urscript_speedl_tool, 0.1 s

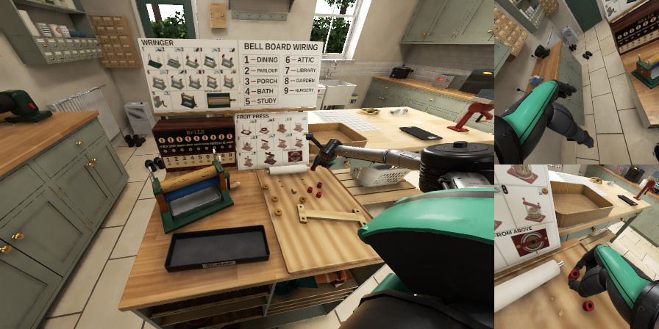R 344 496 658, -22 95 23, 74 0 68, 6, tips 15 32 124, 15 62 125, 7 45 63, -10 43 55, -22 42 51. L -494 67 101, 0 100 0, 49 0 -87, 96, tips 15 12 123, 21 -106 124, 4 -106 125, -13 -107 122, -28 -104 102. Base. Head -29 35. Camera 573, 1 59 81, 100 -1 0

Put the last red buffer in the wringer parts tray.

speedl(in_tool([-0.062, 0.042, 0.088, -0.08, -0.02, 0.09]), a=5) # right
rq_move(255) # right
set_thumb([0.000, 0.000, 0.000]) # right
set_index([0.000, 0.000, 0.000]) # right
set_middle([0.000, 0.000, 0.000]) # right
set_ring([0.000, 0.000, 0.000]) # right
set_little([0.000, 0.000, 0.000]) # right
speedl(in_tool([0.000, 0.000, 0.000, 0.00, 0.00, 0.00]), a=5) # left
rq_move(0) # left
set_thumb([0.000, 0.000, 0.000]) # left
set_index([0.000, 0.000, 0.000]) # left
set_middle([0.000, 0.000, 0.000]) # left
set_ring([0.000, 0.000, 0.000]) # left
set_little([0.000, 0.000, 0.000]) # left
set_base([0.000, 0.000, 0.00])
set_head([0.00, 0.00])
